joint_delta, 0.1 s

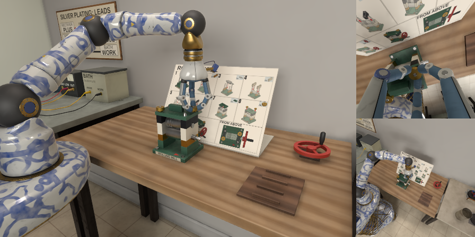R joints -11 58 -87 90 59 88 64, 458 -286 164, 1 1 -100, -78 -63 -1, 20, tips 0 -18 145, 15 5 144, -14 14 145. Torso joints 473. Base. Camera -169 -658 383, 77 54 -33, 56 -83 -4

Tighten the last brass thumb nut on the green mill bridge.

R497499498503498501501487t500503499i495499498m505496498 B500500500
